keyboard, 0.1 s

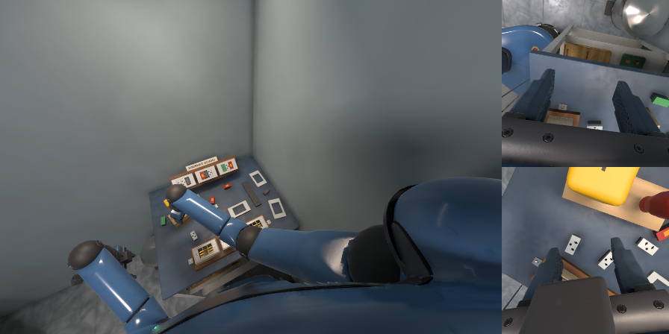R -315 754 321, -20 98 6, 28 0 96, 62. L -472 757 109, 0 100 0, -44 0 90, 72. Base. Camera 932, 0 78 63, 100 0 0

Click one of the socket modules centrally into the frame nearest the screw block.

R> d15 f19 s1 q6 l2
